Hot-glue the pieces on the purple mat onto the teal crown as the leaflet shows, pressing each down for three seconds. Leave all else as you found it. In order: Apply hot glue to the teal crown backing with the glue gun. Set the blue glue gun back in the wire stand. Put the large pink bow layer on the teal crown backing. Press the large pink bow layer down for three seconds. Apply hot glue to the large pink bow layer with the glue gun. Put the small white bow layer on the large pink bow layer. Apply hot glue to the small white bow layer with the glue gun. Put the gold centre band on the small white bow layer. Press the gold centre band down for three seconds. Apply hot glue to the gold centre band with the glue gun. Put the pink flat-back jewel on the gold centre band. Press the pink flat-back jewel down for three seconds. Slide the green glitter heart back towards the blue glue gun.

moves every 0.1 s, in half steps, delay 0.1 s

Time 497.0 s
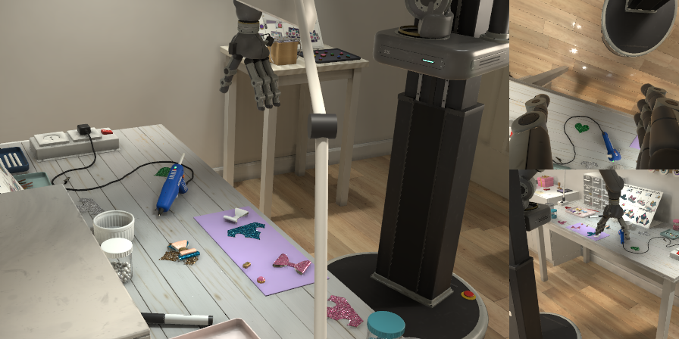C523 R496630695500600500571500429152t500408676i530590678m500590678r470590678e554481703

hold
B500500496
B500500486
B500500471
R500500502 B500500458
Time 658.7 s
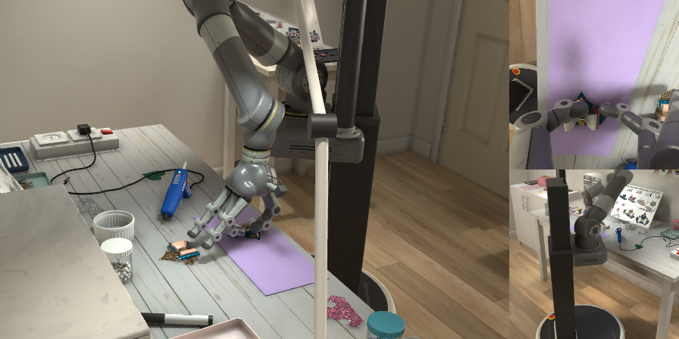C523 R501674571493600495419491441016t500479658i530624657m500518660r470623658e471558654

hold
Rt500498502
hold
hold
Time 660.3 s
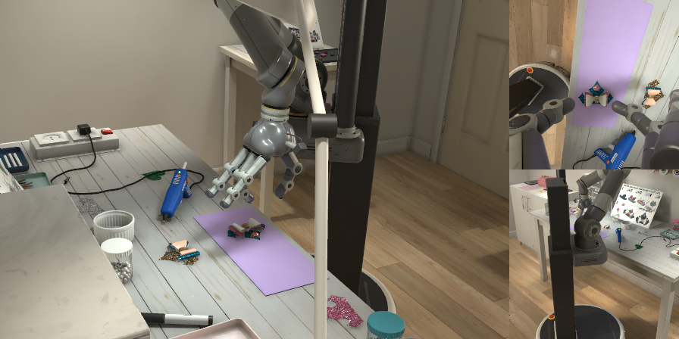C523 R510652575493600495419491441061t500456668i530624657m500540669r470623659e479546663

hold
Rt500493504m500507504
Rt500477511m500523510
Rt500464511m500536510
Rt500458505m500536506
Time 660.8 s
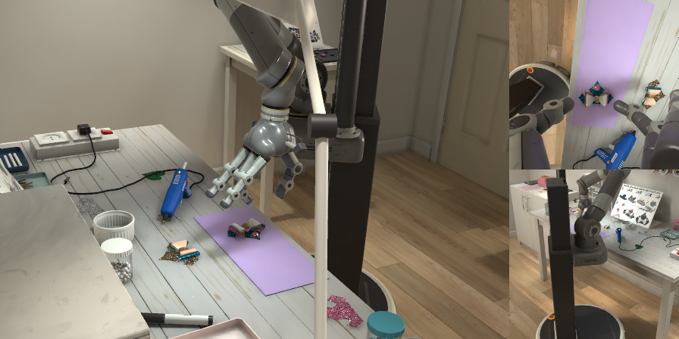C523 R510652576493600495419491441075t500450671i530624657m500548674r470623659e479546663

Rm500529500
hold
hold
Rt500496499
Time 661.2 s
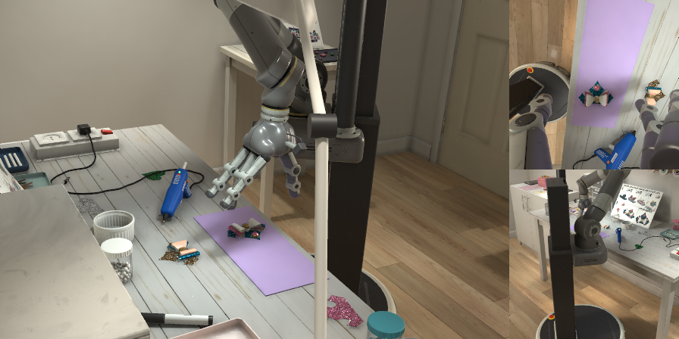C523 R510652576493600495419491441152t500410677i530624657m500589679r470623659e479546663

R497498503500504500500t500502500m500496500r500502498
R482496518500516500500t500511500m500488500
R466494538500532500500
R446488561500552498500t500510499m500490499e498476564
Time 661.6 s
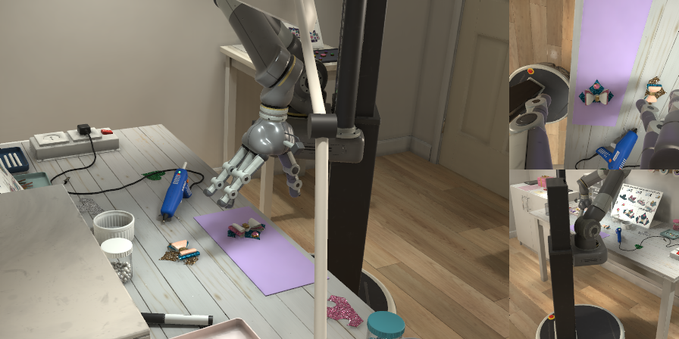C523 R508652577492600495416491446150t500412677i530624657m500585679r470622659e479545665

R429482577502568498500t500508499m500490499e502470582
R421476585502574498500t500507500m500489500e514466589
R419470588502576498500t500506500m500488500e524464591
R421468585502574498500t500507500m500488500e534466587
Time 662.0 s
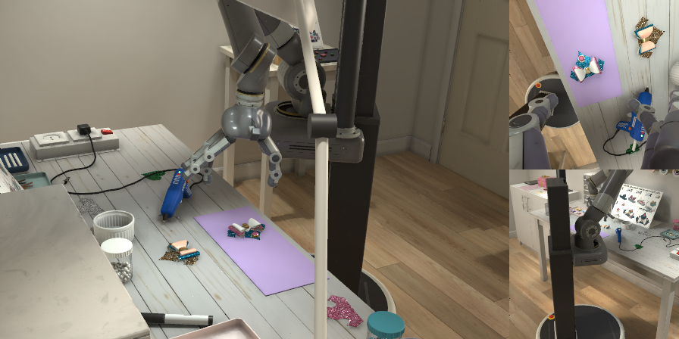C523 R494648593492600499401492491124t500424676i530624657m500571678r470622659e480538682

R422468583502572498500t500507500m500488500e540470579
R424466583502572498500t500508499m500488500e544472570
R426466580502570498500t500508499m500488500e547476561
R424470583500570498500t500508500m500495500e545480553
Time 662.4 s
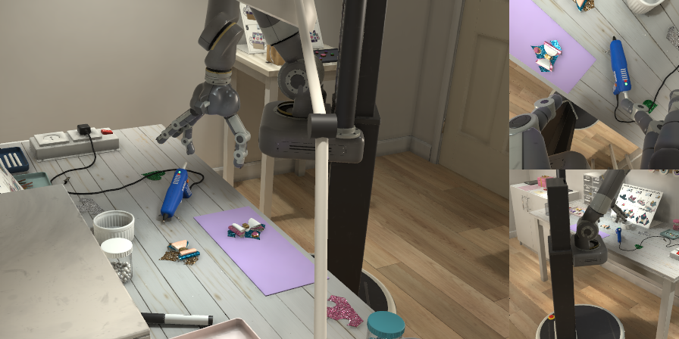C523 R477641612495600502412495546103t500431676i530624657m500557678r470622659e489531701

R421478587500574498500t500509500m500495500e543484548
R418496590500576498500t500509500e534488533
R417516588500576500500t500510500e521494522
R426542580500570500500t500499500m500498500e501502512
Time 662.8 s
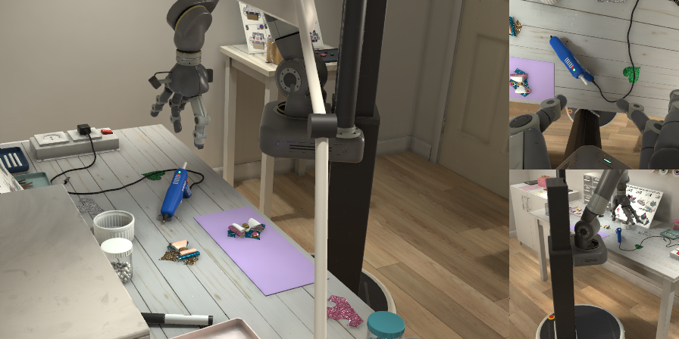C523 R459637632498600502451497587086t500440676i530624657m500550678r470622659e498528712

R436566572500562500500t500504500i500497503m500487499r500501499e477512509
R444582560500552500500t500504500i500501500m500499500r500503497e461520507
R454586551500544502500t500504500m500502500e452524507
R466572538500532502500t500505500i500501499
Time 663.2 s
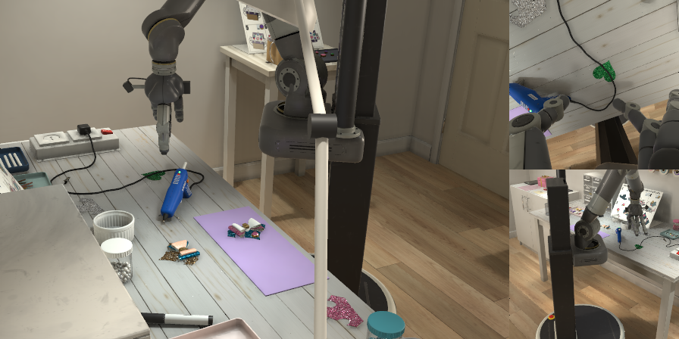C523 R444650648501600502498498600074t500445676i530624658m500542678r470621660e494530715

R477550526500522502500t500503500r500504496
R487528513500512502500
hold
Ri500502498r500503497
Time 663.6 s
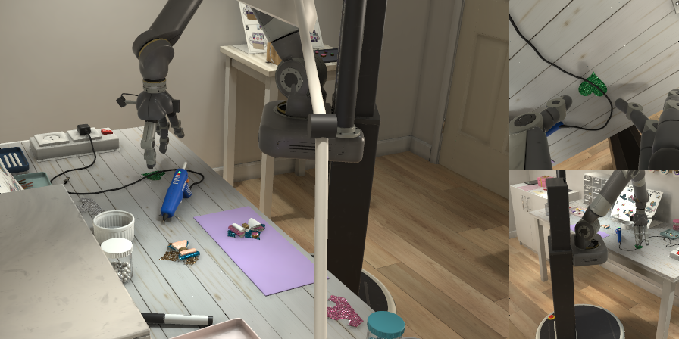C523 R439662654501600502518498598076t500449676i530623658m500548678r470622660e486534716

hold
R500500500
Rr500503497
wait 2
R500520500r500503497
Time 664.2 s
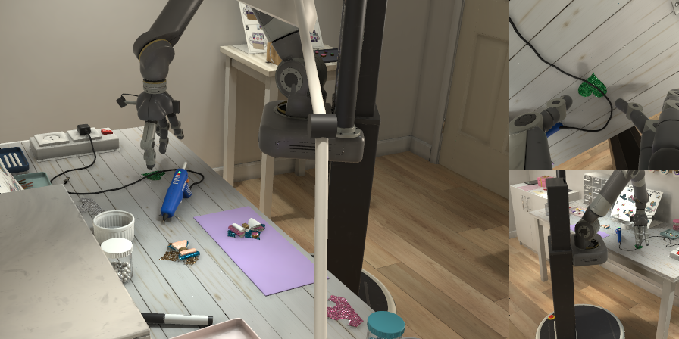C523 R438662654501600502517498598076t500449676i530623659m500548678r470620661e487534716

R498538500
R498540498r500503497
R498532500498500502500r500503497
R500528500r500503497e484512502
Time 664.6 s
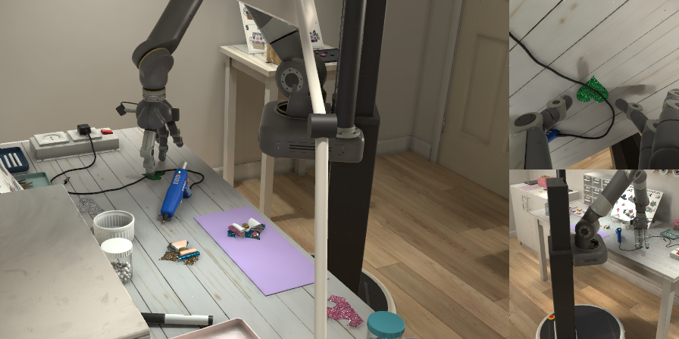C523 R438669654501600502517498598076t500449676i530623659m500548678r470618662e482537715

R502522500r500503497e484512502
R500512500
hold
hold
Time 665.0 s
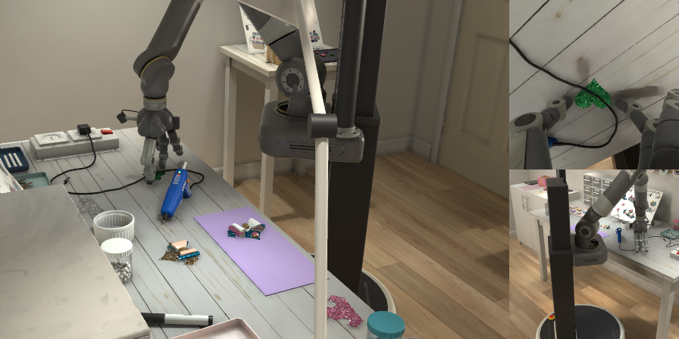C523 R438673654500600501517499598076t500449676i530623659m500548678r470616665e479539715

Rt500504500i500502498m500496500r500509492
Rt500512500m500488500
Rm500488500
Rt500512500m500488500
Rt500512500m500488500
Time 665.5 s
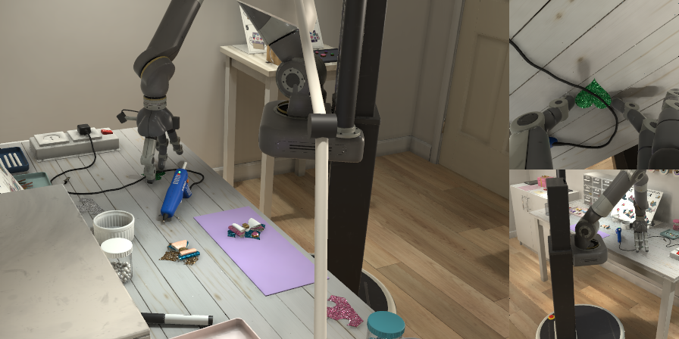C523 R438673654500600501517499598061t500456676i530622659m500540678r470619662e479539716

Rt500508500m500499500
Rt500503499i500501499m500497499r500503497
Rt500503499i500499500m500497499r500502498
Ri500499501r500501499
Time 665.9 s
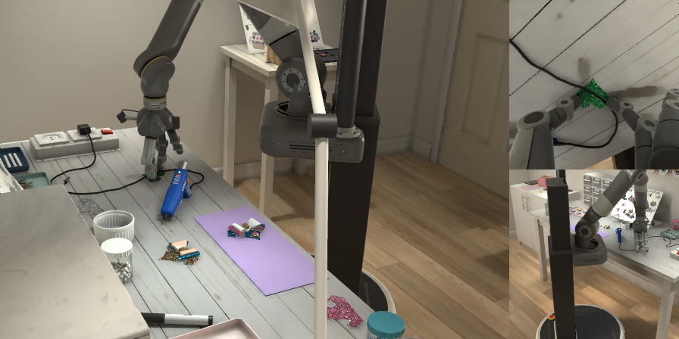C523 R438673654500600501517499598046t500464676i530622660m500533678r470620661e479539716

R502502502502500500500r500501499
Ri500501499
hold
R500502500
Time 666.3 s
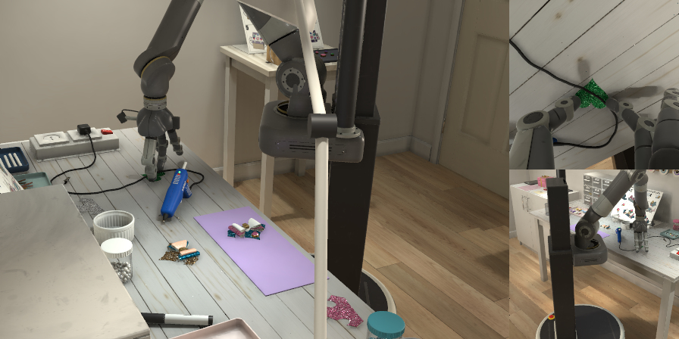C523 R438673654500600501517499598044t500464676i530620662m500531678r470617664e479539715

Ri500499501
Ri500497502
hold
Ri500500499
Ri500499501
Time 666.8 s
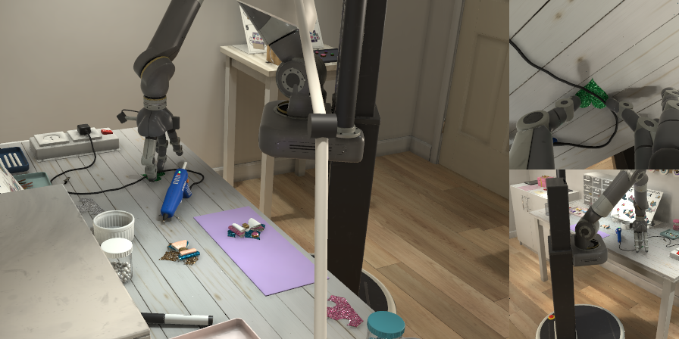C523 R438673654500600501517499598044t500464676i530616664m500531678r470616664e479539715

R505502503500488500500
R508502506500478500500
R510502510502472500500
R512502510502468500500i500500499
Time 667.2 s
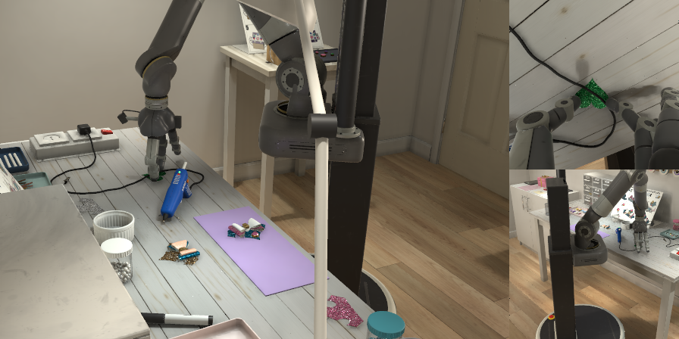C523 R439673655499600501506499600044t500464676i530616665m500531678r470616664e480539716

R514502509502468500500
R512502510502468500500e502504516
R512502510500468500500i500501500
R512502510500468498500
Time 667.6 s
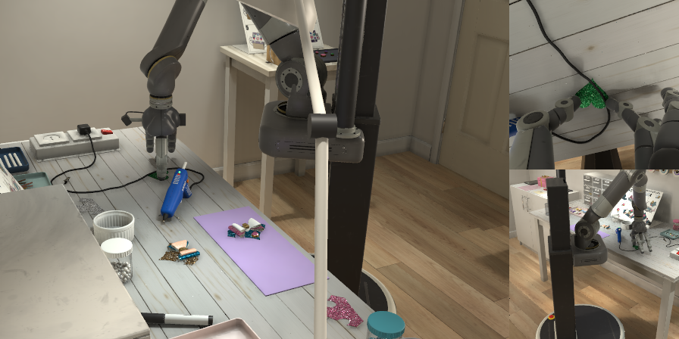C523 R441673657499600501482499598044t500464676i530616664m500531678r470616664e481539719

R512502510502468500500
R512502508502470500500
R512502508502472500500i500502498
R510502508500478500500
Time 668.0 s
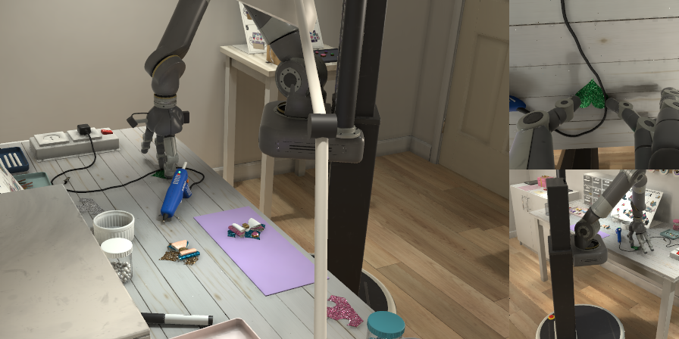C523 R444673659499600501459498591044t500464676i530616664m500531678r470616664e482539722

R505502505500488500500
Ri500499500r500505496
Rt500499500i500501499m500501500
Rt500493500i500504497m500509500
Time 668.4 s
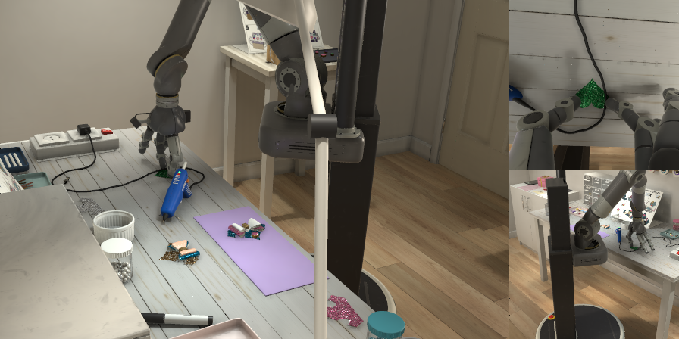C523 R445673659499600501452499588044t500464675i530617663m500531678r470617663e483538723

Rt500488500i500507494m500514500r500505496
Rt500487500i500506495r500505496
Rt500488500
Rt500491500
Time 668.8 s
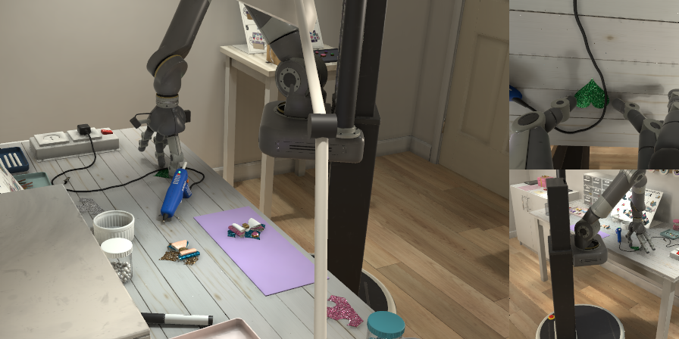C523 R445673660499600501452499588065t500455675i530624658m500544678r470623659e483539723

Rt500493501
R500498500
R500484500t500497501
R500468500t500501500e518490508
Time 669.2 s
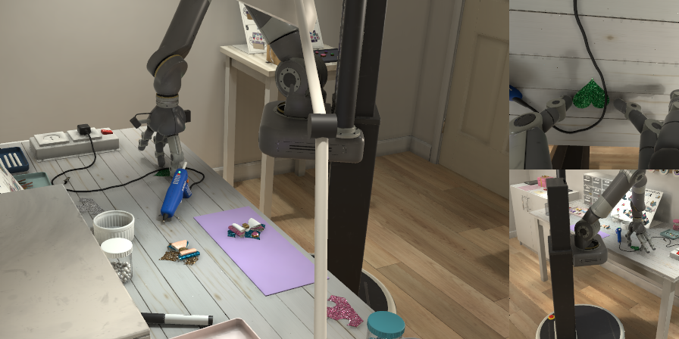C523 R445673660499600501452499588074t500448676i530625657m500545678r470625657e483538723

R500458500t500504500
R498454500
R500448500
R500444500t500502500
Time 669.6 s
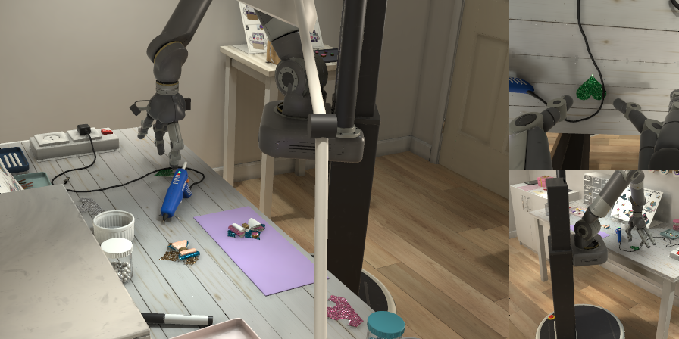C523 R445663659498600501452498588071t500451676i530625657m500545678r470625657e489535724

R500452500
R500466500e518494506
R500482500
hold
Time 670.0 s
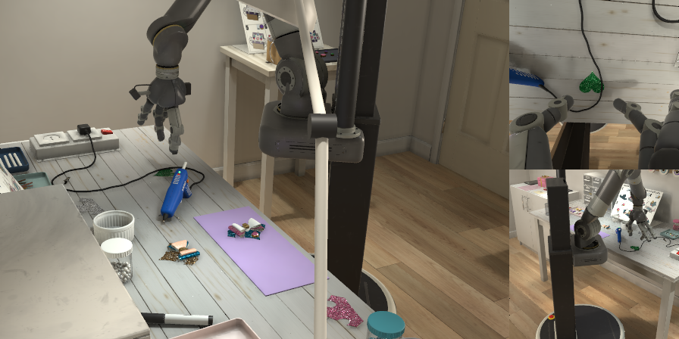C523 R445653660498600501452498588070t500452676i530625657m500545678r470625657e497531725

hold
hold
hold
hold
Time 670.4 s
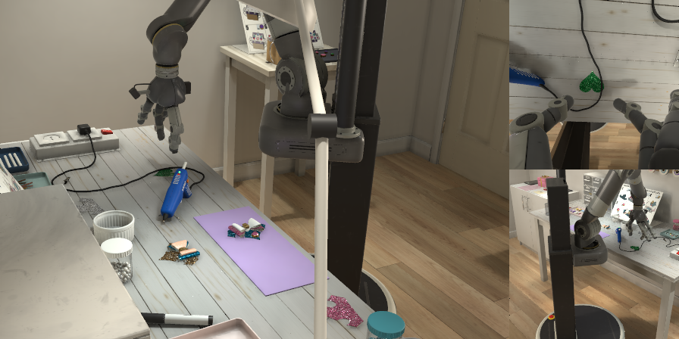C523 R445653660499600501452498588070t500452676i530625657m500545678r470625657e497531725

hold
hold
hold
hold
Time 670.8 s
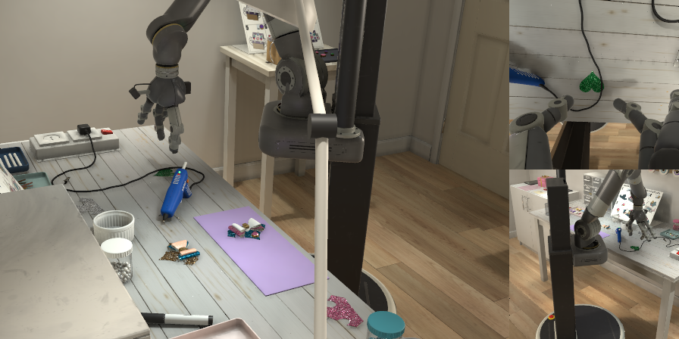C523 R445653660499600501452498588070t500452676i530625657m500545678r470625657e497531725

hold
hold
hold
hold
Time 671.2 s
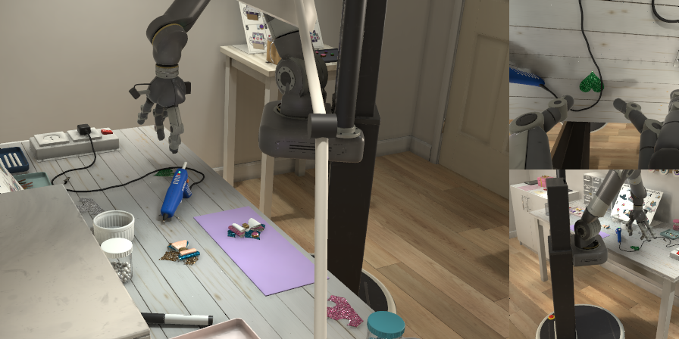C523 R445653660499600501452498588070t500452676i530625657m500545678r470625657e497531725

hold
hold
hold
hold
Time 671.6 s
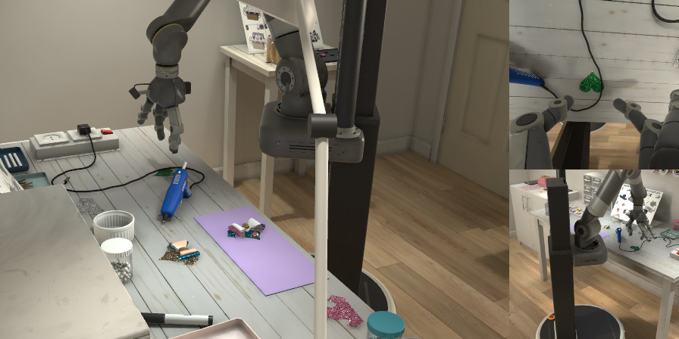C523 R445653660499600501452498588070t500452676i530625657m500545678r470625657e497531725

hold
hold
hold
hold
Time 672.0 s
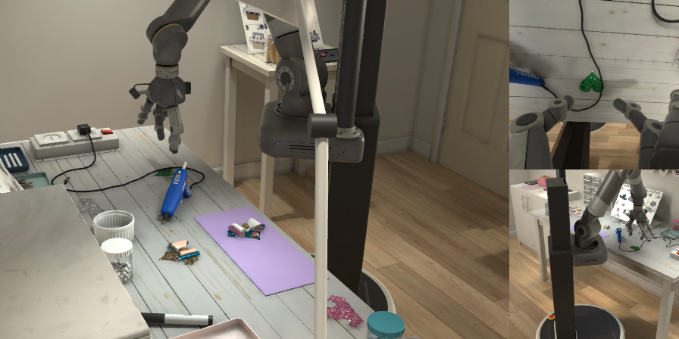C523 R445653660499600501452498588070t500452676i530625657m500545678r470625657e497531725

done
